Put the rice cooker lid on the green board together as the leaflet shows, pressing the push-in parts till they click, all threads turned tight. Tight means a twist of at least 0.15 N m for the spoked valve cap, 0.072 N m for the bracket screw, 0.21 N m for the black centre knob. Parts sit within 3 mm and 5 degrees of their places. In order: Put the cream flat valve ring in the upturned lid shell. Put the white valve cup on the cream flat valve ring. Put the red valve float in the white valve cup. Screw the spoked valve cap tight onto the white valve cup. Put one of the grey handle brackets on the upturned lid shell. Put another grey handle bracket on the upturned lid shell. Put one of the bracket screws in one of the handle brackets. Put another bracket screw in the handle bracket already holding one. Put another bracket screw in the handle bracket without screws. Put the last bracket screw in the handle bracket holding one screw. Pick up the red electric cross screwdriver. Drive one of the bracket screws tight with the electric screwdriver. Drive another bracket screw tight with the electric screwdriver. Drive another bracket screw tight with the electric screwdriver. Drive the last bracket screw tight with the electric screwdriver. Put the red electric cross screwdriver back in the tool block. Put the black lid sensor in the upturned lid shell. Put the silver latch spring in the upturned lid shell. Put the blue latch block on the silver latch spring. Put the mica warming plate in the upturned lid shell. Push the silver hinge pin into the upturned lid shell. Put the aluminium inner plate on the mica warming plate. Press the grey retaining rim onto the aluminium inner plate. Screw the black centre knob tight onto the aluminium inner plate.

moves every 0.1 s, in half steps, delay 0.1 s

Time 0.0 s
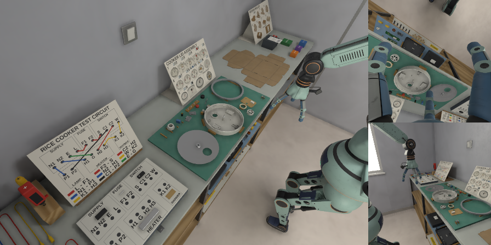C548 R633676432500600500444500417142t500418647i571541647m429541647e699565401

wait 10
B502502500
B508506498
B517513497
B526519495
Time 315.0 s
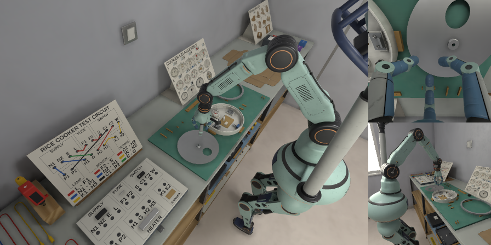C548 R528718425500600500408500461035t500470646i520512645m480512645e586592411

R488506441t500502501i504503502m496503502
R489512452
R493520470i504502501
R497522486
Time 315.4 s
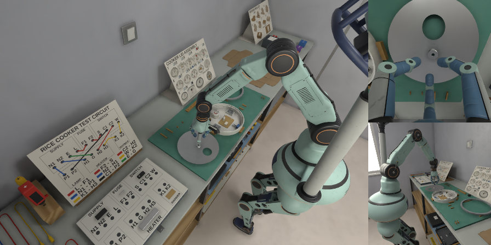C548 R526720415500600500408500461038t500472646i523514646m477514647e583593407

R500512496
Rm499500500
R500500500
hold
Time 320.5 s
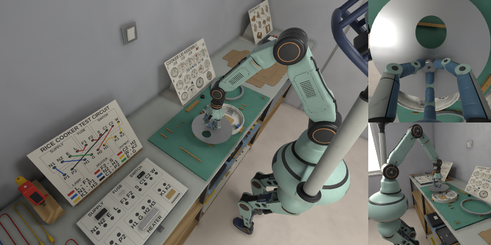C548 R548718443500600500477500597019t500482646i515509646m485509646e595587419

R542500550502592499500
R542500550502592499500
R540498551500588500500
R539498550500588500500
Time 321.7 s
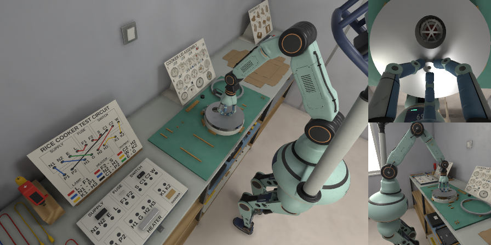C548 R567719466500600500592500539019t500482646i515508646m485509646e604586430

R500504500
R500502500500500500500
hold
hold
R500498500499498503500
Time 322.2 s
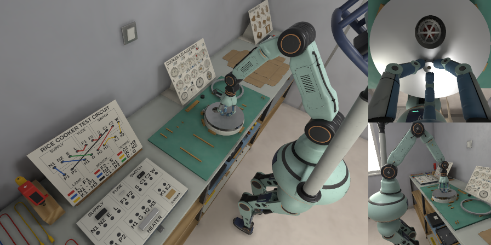C548 R567720466500600500592500538019t500482646i515508646m485509646e604587430

R501498502497496504500
R501502502
R501504502499498503500
R500502500
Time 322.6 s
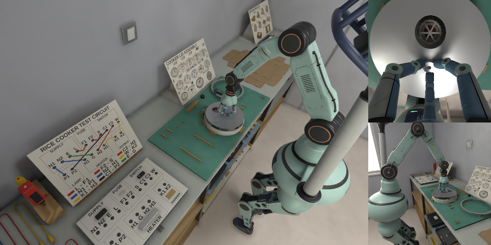C548 R567720466499600499591502540019t500482646i515508646m485509646e604587431

hold
Rt500513493m512489492
hold
hold
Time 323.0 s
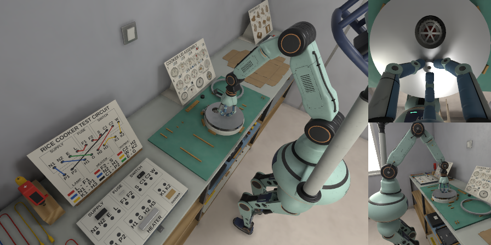C548 R567721466498600499591502541019t500481646i515508646m485509646e604587431

R502502499
R502506499500498500500
R500508500i489490494m513491493
R500506500
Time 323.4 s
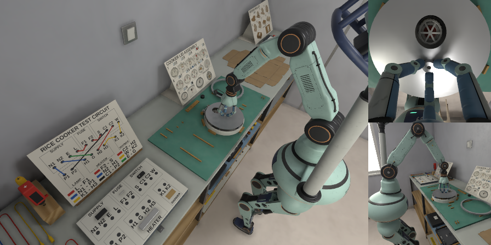C548 R567722466498600499591502541019t500481646i515508646m485508646e604587432

hold
R500500500
hold
Ri488490493m512490493
R500500500
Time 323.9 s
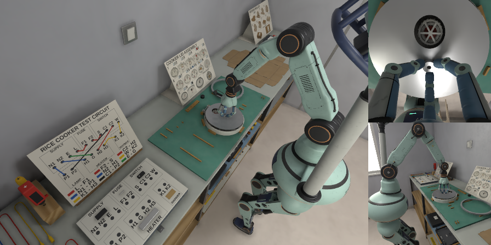C548 R567722466498600499591502541019t500481646i515508646m485508646e604588432

R500506500500502500500
R500514500500504500500
R500516500
R500512500
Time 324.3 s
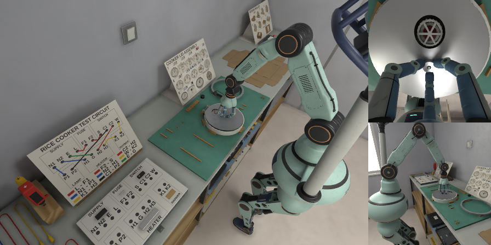C548 R567725466498600499592502540019t500481646i515508646m485508646e602589433

R500506500
hold
hold
R500504500
R500508500t500511496i491492495m509492495
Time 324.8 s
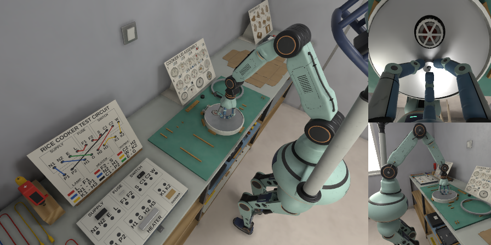C548 R567726466498600499592502540019t500481646i515508646m485508646e602590434

R500506500t500504499i497497499m503497499
Rt500499500i501501500m499501500
Rt500497499i503502500m497502500
Rt500495499i505503500m496503500
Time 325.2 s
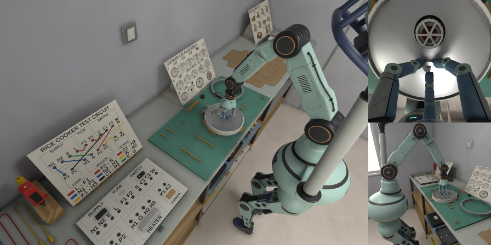C548 R567727466498600499592502540023t500479647i516509646m484509646e602590434

Rt500494500i507505500m493504500
Rt500496500i508505500m493504500
Ri507505501m493504501
Ri505504501m495503501
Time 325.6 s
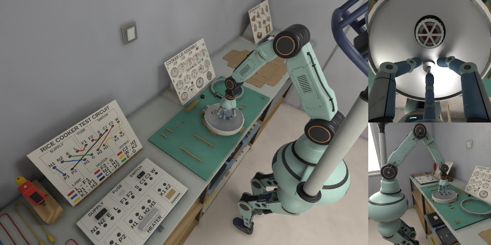C548 R567727466498600499592502540037t500474646i523513646m478513646e602590434

Rm496502501
hold
Rt500500501i502501501
Rm498501501
Ri501500501
R500494500m499500501
R500484500i500500501
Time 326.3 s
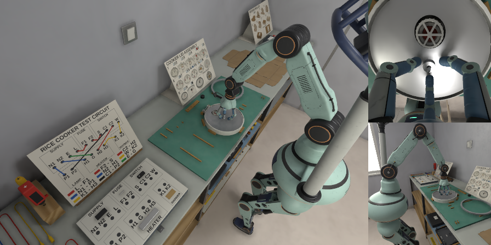C548 R567726466498600499592502540040t500474647i525515647m475515647e602590433

R500468500502500499500i498499500m502499500
R500458500501500497500
R500464500
R500476500501500497500i499499500m502499500
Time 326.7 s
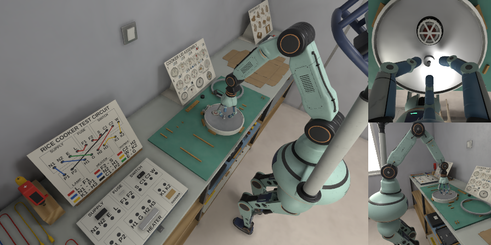C548 R567719466499600499592501540039t500474647i524514647m476514647e605586430

hold
R500498500499500498500
hold
hold
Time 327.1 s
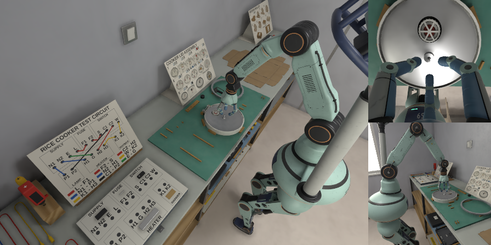C548 R567717466500600499592500540037t500474647i523513647m477513647e605585429

Rt500499500m499500500
Rt500487503i511506503m489506503
Rt500457502i535520502m464521502
Rt500436492i558534491m444532492
Rt500435479i560535479m442534481
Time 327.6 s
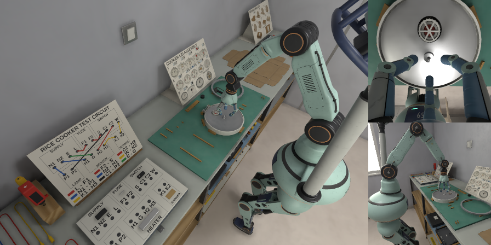C548 R567717466500600499592500540085t500447651i543524651m457524651e605585429

Rt500457478i542525478m457525478
Rt500478485
hold
Rt500493494
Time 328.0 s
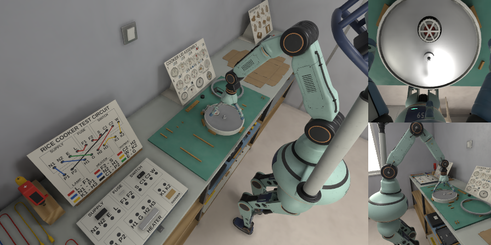C548 R567717466500600499592500540142t500392629i594555630m405555629e605585429

Rt500499498
R499500503t500512509i493495505m507496505
R502500512i489493508m512493508
R506500529t500510508i489493509m511493509
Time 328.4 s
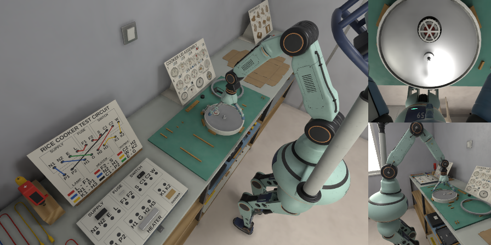C548 R567717467500600499592500540142t500399634i589551634m411552633e605586430

R511500553500496500500t500506504i490495507m510494508
R516500575500494500500t500505503i495497504m505497504
R522500595500494500500t500505503i496498503m505498503
R525500609500494500500
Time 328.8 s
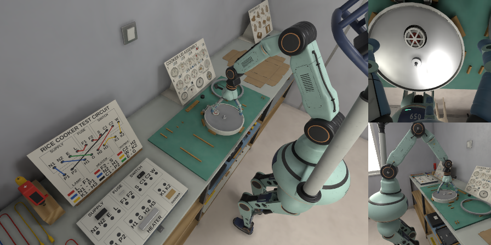C548 R570717480500600499591500542142t500405638i580546640m419546640e607590438

R524502616500494500500t500503502
R525502618503492501500t500501501i495497503m504497503
R526500615503492501500t500498499i499499500m499500500
R526498615502492499500t500503501i493496503m506496503
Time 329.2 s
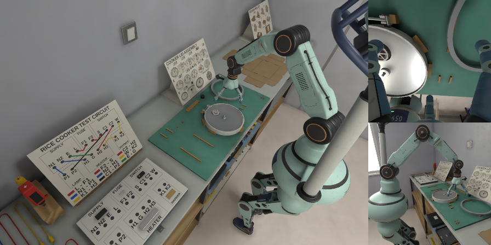C548 R575717505500600499588501547142t500408641i577545642m422545642e609599450

R525500618502494499500t500501501i502501499m499501499
R523502614503494501500
R522504599503494501500
R517508577502494499500
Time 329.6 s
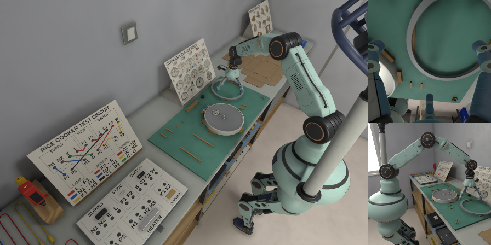C548 R581718533500600499585501552142t500409641i578545642m422545641e612614463

R510514549
R505516527
R500510509
hold
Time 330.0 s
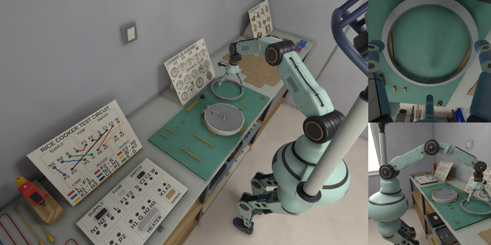C548 R582720540500600499584500554142t500409641i578545642m422546641e613621467

hold
hold
hold
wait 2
R500510500
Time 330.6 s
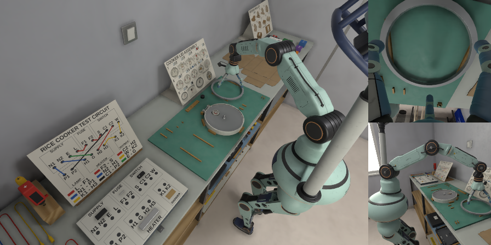C548 R582720540500600500584500554142t500409641i578545642m422546641e613621467

R499522498
R496534497498498501500
R496538500
R498538501
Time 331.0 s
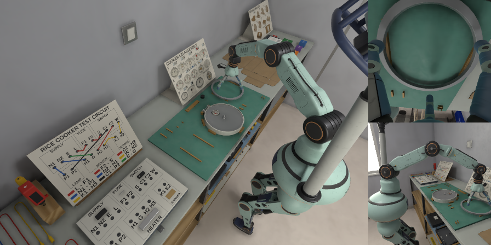C548 R582726539500600499584501554142t500409641i578545642m422546641e612625468

R500532500
R499526498
R500522500
R500512500
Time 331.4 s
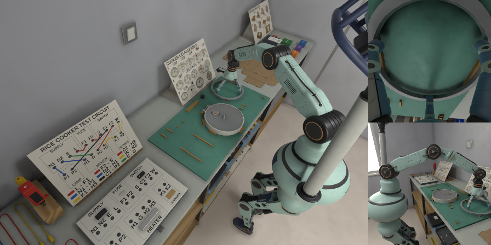C548 R581733539500600499584501554142t500409641i578545642m422546641e611629470

R500504500
hold
hold
R500502500t500494496i506503495m494503496
Rt500491493i509505493m492505493
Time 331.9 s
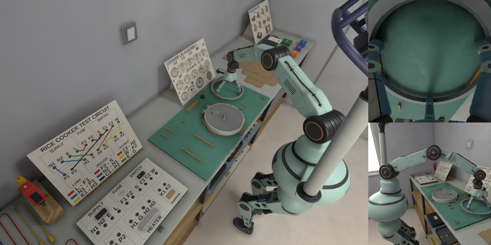C548 R581734539500600499584501554142t500406639i581546640m419547639e611629470

R500502500
R500502500t500495496
R500502500t500495496i505504495m495503496
Rt500494496i506504495m494503496
Rt500493495i507505494m493504495
Rt500492495m492504495
Rt500491495i508506493m491505494
Ri509506493m490505494
R500500500t500490494i510507492m490506493
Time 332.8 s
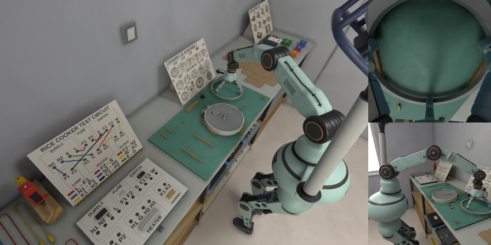C548 R581734539500600499584500554142t500404637i582547637m417547638e611630470

R500492500t500489493i511507491m489506492
R500480500i512508491m488507491
R500466500t500488492i513509490m488508490
R502460499i513510489m487509489
R500458496t500487491i514510488m486509488
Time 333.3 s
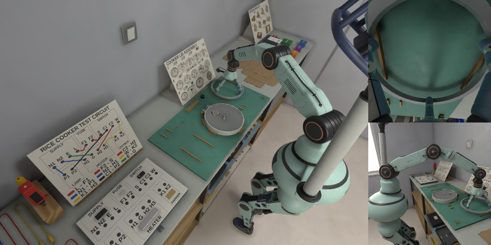C548 R581729539500600499584501554142t500403637i583547638m417547638e612625468

R497460490i515511487m485509487
R495464478500502500500t500486490i516511486m484510486
R491470462500504500500t500485489i516512485m484511485
R487480435500504500500i517512484m483511485
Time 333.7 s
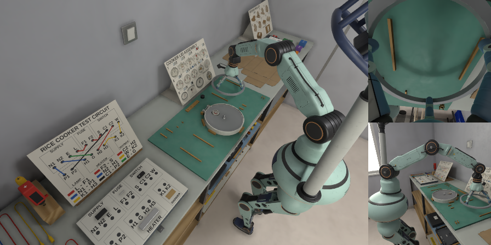C548 R581721536500600499585501553142t500403637i583547638m417547638e612616464

R482490413500506500500t500484488i518513483m482511483
R478496397500506500500t500483487i518513482m482512483
R476500388498506501500i519514481m481512482
R477500386497508499500i520514480m480512481
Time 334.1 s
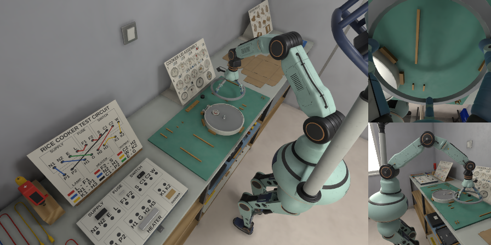C548 R576719512499600500587501549142t500404636i583547638m418548637e609602453

R478500388497508499500t500482487i520514479m479512481
R477500386497508499500i521514475m478512479
R477498386498508501500i522514473m477513475
R476498388500508500500i523514471m477513473
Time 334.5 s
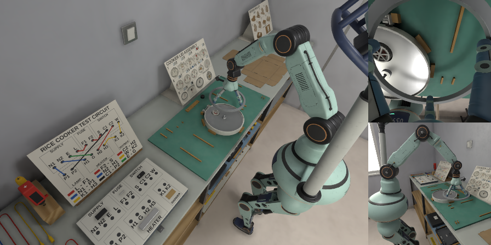C548 R571719487499600500590501544142t500405637i582548641m418548641e607592440

R478502392499506498500t500482487i521513472m476513471
R482510413497506499500i518512475m478511473
R486518433i516510477m481510475
R491524462498502501500i514508477m484508476
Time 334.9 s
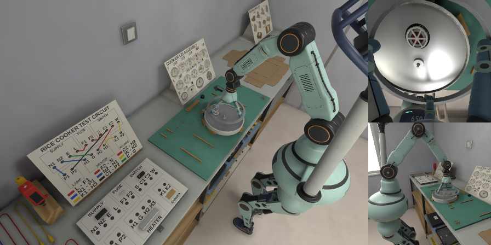C548 R567721467500600500592500539142t500405637i581548642m418548641e604588432

R496524484i515508477m485507477
R499516498i515508477m485507478
R500506500i516509477m485508477
Rt500483488i516509476m484508476
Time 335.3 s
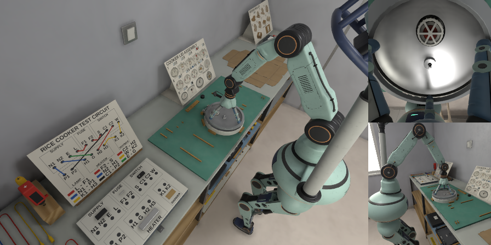C548 R567725465500600499592501539142t500404636i581547642m418547642e602589433

R500500500i516510476m484509476
Rt500484489i516510476m484509476
Ri516510476m484509476
Ri516510476m484509476
Ri516510476m484509476
Rt500485489i516510476m484509476
Ri516510476m484509476
Rt500485490i516510476m484508476
Ri516509476m484508476
